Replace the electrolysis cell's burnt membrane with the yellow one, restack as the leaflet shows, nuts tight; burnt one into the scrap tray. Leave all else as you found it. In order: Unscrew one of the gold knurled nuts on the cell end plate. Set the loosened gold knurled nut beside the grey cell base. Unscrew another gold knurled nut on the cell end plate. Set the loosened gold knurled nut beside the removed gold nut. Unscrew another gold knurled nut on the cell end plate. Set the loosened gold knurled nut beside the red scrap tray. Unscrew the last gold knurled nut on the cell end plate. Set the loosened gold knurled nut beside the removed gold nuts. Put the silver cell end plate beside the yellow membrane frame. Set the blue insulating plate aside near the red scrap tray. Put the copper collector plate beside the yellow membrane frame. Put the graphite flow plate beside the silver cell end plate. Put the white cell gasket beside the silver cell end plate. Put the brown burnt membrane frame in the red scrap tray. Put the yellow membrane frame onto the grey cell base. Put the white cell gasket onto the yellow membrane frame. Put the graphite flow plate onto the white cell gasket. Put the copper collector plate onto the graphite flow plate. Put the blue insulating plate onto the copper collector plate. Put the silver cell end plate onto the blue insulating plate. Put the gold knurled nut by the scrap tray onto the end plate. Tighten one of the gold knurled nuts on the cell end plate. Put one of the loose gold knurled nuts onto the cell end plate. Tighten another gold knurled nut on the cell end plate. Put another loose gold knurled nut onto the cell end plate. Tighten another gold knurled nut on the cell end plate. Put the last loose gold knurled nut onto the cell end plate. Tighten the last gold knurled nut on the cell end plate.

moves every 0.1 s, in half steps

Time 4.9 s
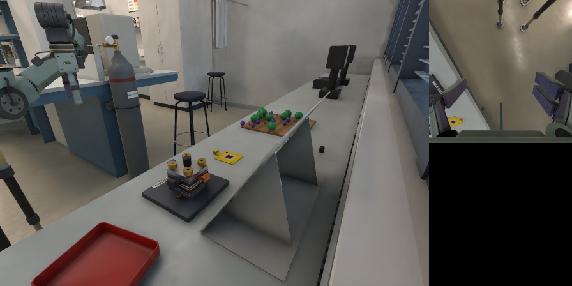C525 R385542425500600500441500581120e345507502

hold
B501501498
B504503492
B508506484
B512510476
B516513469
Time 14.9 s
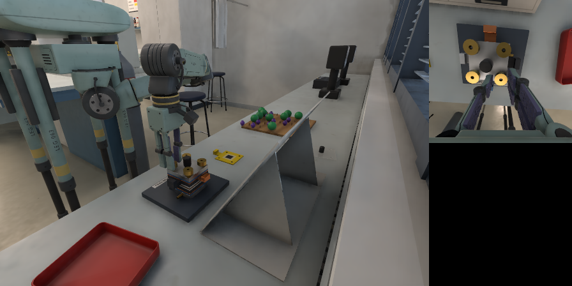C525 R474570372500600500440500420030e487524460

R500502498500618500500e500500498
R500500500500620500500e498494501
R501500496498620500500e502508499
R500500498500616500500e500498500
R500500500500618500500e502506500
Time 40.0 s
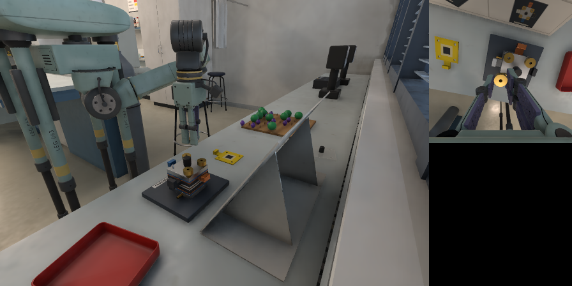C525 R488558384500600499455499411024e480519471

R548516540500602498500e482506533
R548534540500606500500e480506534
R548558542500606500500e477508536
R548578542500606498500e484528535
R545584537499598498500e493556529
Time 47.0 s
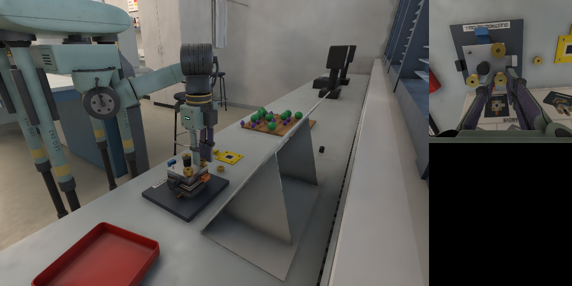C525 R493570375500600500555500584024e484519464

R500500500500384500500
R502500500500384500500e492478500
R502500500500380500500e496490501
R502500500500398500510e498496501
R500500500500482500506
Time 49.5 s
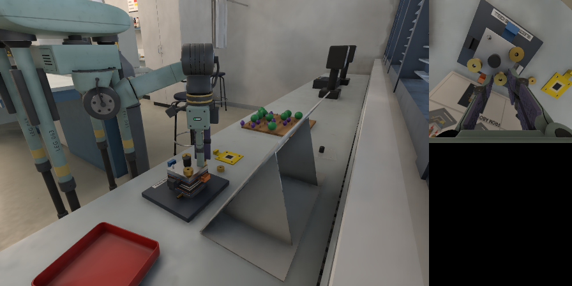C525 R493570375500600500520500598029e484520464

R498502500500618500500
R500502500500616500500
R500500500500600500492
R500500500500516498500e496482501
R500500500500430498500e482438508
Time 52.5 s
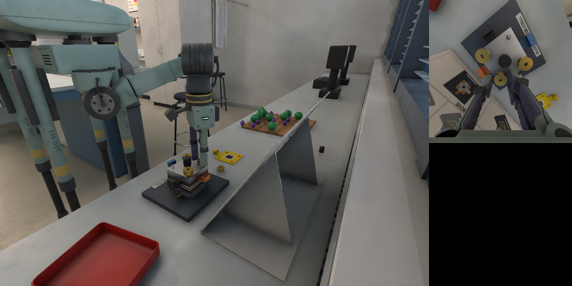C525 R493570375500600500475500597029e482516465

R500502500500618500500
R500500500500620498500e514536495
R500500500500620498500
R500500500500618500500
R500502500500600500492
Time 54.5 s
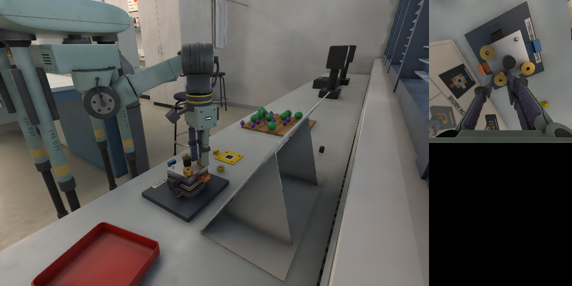C525 R493570375500600500457500590029e482514465

R500500500500612500500
R500500500500618500500
R500500500500618500500e511534496
R500502500500618500500
R500500500500616500500
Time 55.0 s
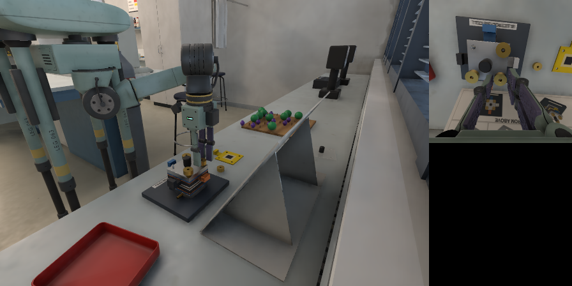C525 R493570375500600500559500581029e485524464

R498500500500604500492
R500500500500520500500
R500500500500432500500
R500500500500390500500
R500500500500380500500
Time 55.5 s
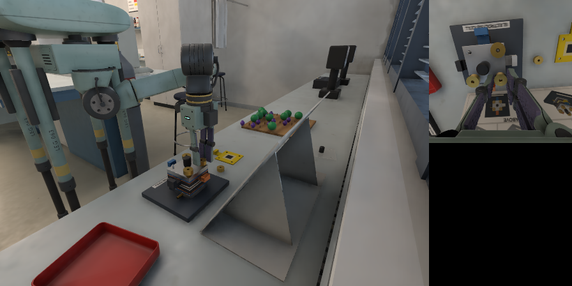C525 R493570375500600500555500584024e485525464

R500500500502382500496
R500500500502380500500e485452503
R500500500500384500500
R500500500500396500510
R500500500500478500505
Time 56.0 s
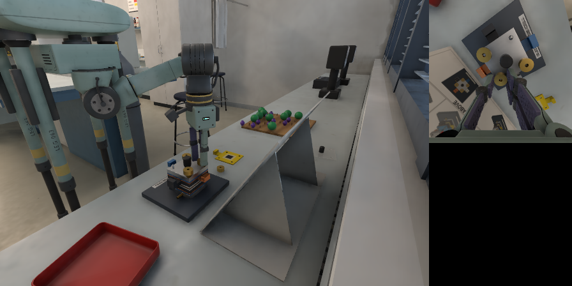C525 R493570375500600500453500588024e482513465

R500500500500572500500
R500500500500612500500
R500500500500616500500
R500500500500618500500
R500500500500618500500
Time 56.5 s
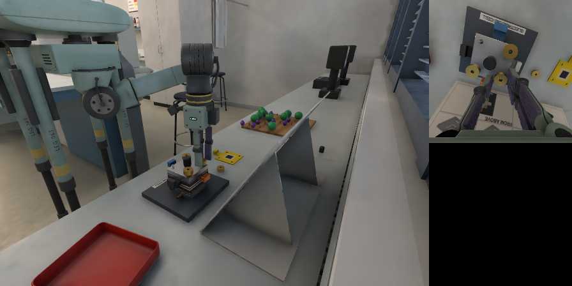C525 R493570375500600500540500591029e485523464

R500500500500618500500e509530496
R500502502500602500492
R500500500500520500500
R500500500500430500500e482440508
R500500500500390500500
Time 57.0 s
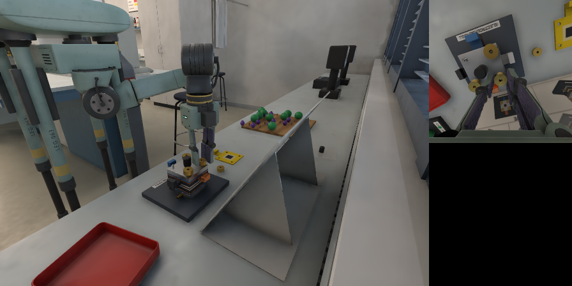C525 R493570375500600500573500569024e485523464

R500500500500380500500e485456503
R500500500502380500496
R500500500502382500500
R500500500500380500500e487468501
R500500500500396500510e494484501
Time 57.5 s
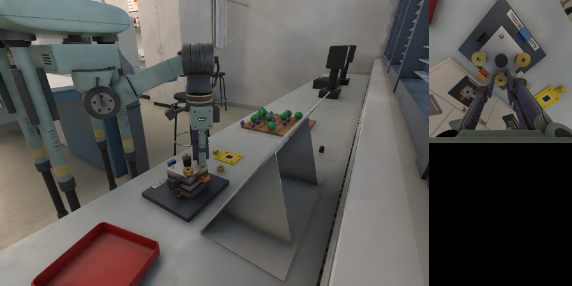C525 R493570375500600500470500595024e481512465

R500500500500480500505
R500500500500570500500
R500500500500610500500
R500500500500618500500
R500500500500620498500
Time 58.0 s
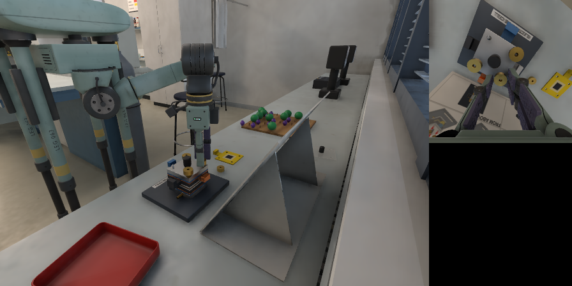C525 R493570375500600500520500598029e484520465

R500500500500616498500
R500500500500618500500
R500500500500602500492
R500502500500520500500
R498500500502428500500
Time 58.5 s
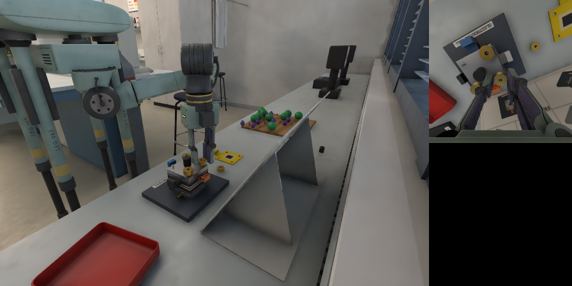C525 R493570375500600500584500554025e486528464

R500500500502390500500
R500500500500384500500e486456507
R500500500500382500496
R500500500500380500500
R500500500500380500500
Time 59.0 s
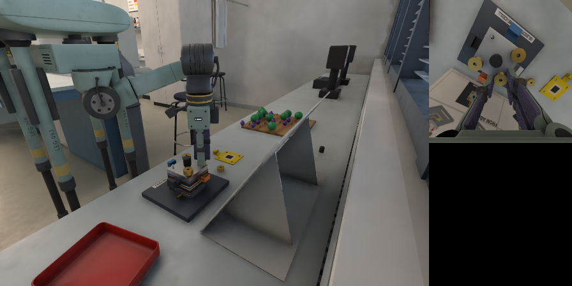C525 R493570375500600500491500600024e483517465

R500500500500398500510
R500500500500480500505
R500500500500570500500
R500500500500610500500
R500500500500618500500
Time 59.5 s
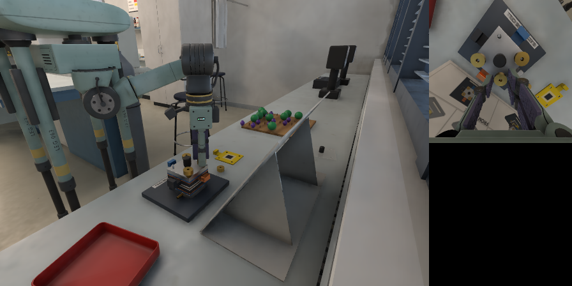C525 R493570375500600500497500600029e483518465

R500500500500618500500
R500500500500620500500
R500500500500618498500e510530494
R500502500500600498492
R500500500500520500500
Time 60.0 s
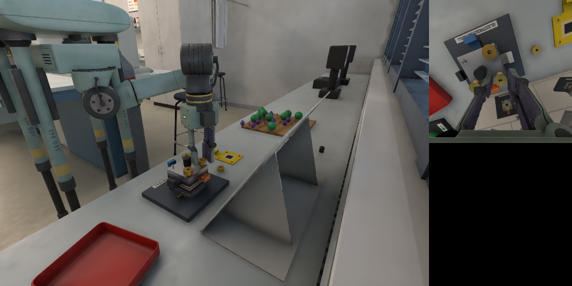C525 R493570375500600500586500550028e486528464

R500500500502430500500
R500498500502390500500
R500498500500380500500
R500498500500380500496
R500500500500380500500e483452504
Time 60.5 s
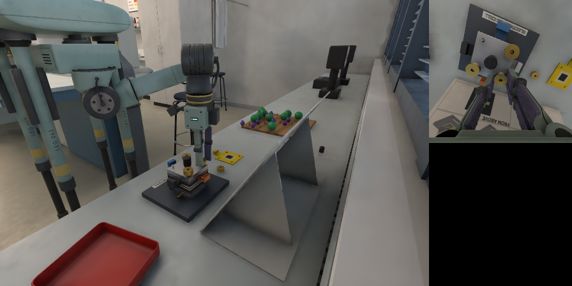C525 R493570375500600500514500599024e484520464

R500500500500380500500
R500500500500400500510
R500500500500482500505
R500498500500570500500
R500500500500610500500
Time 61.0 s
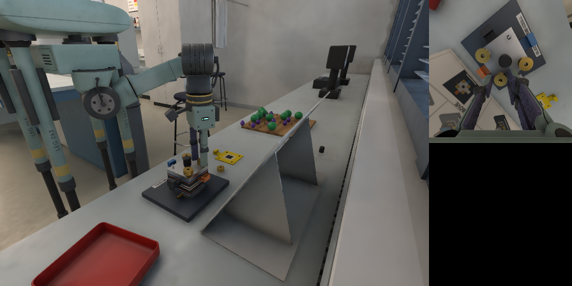C525 R493570375500600500474500597029e482516465

R500500500500620500500
R500500500500616500500
R500502500500616500500
R500502500500620498500
R498500501500610498500
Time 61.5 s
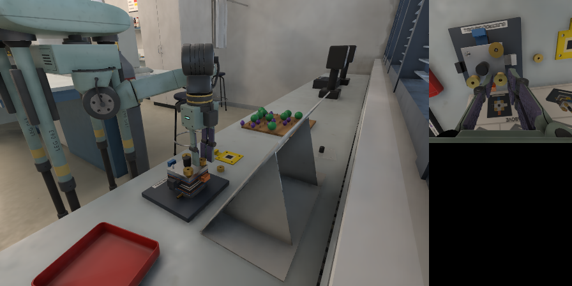C525 R493570375500600500576500565029e486527464

R498500500500570500500
R500500500
R500500500500504500500
hold
hold
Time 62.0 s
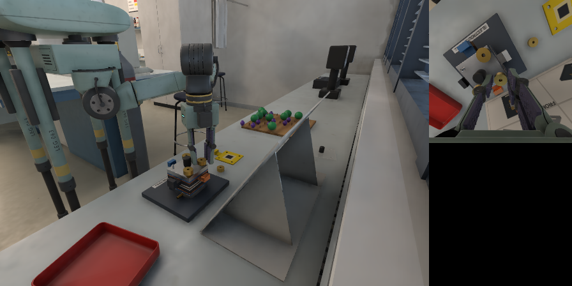C525 R493570375500600500592500539029e487530463

R500500500500450500492e495480503
R500500500500400500500
R500500500500382500500
R500500500500380500500
R500500500500380500500
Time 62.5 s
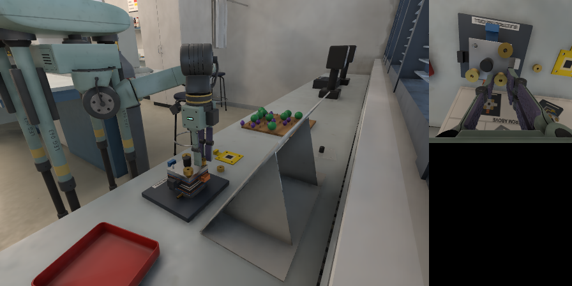C525 R493570375500600500535500594025e485522464

R500500500500384500496e485456503
R502500500500384502500
R502500500500400502510
R500500500500480500505
R500500500500570498500
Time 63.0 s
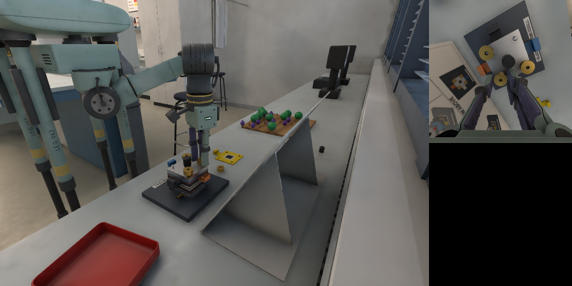C525 R493570375500600500457500590030e482514465

R500500500500612500500
R500500500500620500500
R498500500500620500500
R498500500500616500500
R500500500500616498500e510530494
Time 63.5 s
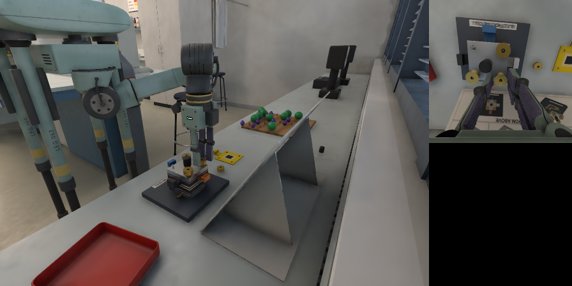C525 R493570375500600500560501580029e486526464

R500502500500602498492
R500500500500520500500e498494500
R500500500502430500500e484444507
R500498500500388500500e478428507
R500498500500382500500e485454505
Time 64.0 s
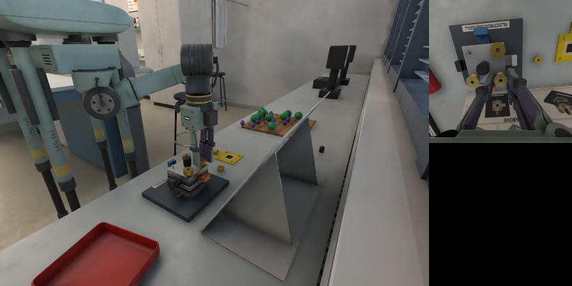C525 R493570375500600500555500583025e484519464

R500498500500382500496
R500498500500382500500
R500498500500380500500e487468501
R500498500500398500510e494484501
R500498500500482500505
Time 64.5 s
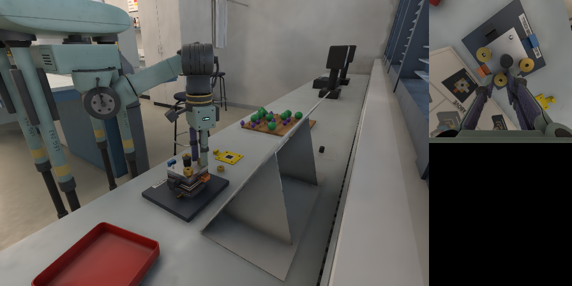C525 R493570375500600500453500588026e481512465

R500500500500570500500
R500502500500610500500
R500502500500618500500
R500500500500616500500
R498500500500616500500
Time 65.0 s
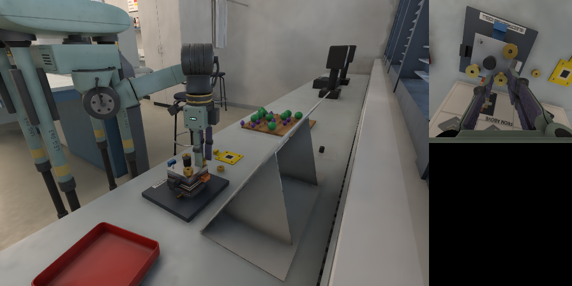C525 R493570375500600500541500591030e485522464

R500500500500616500500
R500500500500602500492
R500500500500518498500
R500500500502432499500
R500500500502390500500e488458506
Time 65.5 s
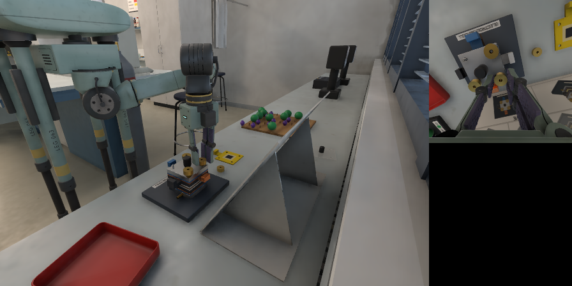C525 R493570375500600500572500570025e486526464

R500500500500384500500
R500500500500382500496
R500500500500380500500
R500500500500380500500
R500500500500398500510
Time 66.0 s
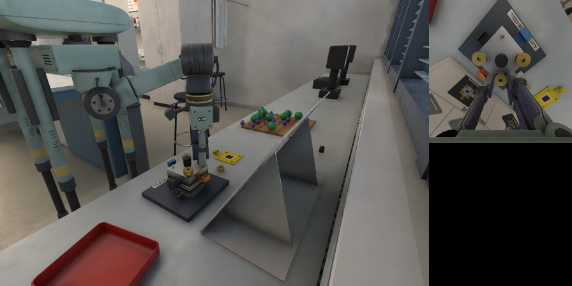C525 R493570375500600500469500595024e482515465

R500500500500482500505
R500500500500570500500
R500500500500610500500
R500500500500618500500e513536499
R500500500500618500500
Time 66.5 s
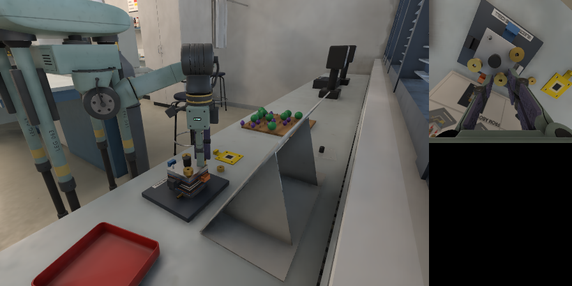C525 R493570375500600500518500598029e484520464

R500500500500620500500
R500502500500618500500
R500502500500604500492
R500500500500518500500
R500500500500428500500
